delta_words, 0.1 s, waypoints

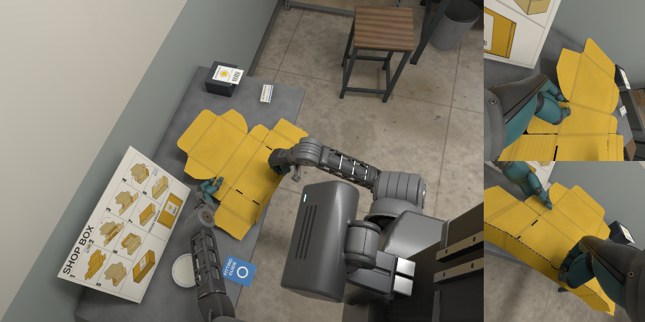R 52 1118 508, 10 99 -6, -85 11 52, 0, tips 15 38 123, 20 50 122, 4 50 121, -12 50 120. L -166 1128 488, 65 31 69, 73 -53 -44, 0, tips 19 -46 121, 20 -60 126, 4 -50 122, -12 -52 122. Base. Camera 1973, -7 89 45, 100 8 0

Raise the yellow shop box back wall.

R left 12 away 4 tipaway 0t506537479i499484491m500494496r501495498 L left 12 away 4 tipaway 0t492472482i498532484m500504498r500500500 B490499500
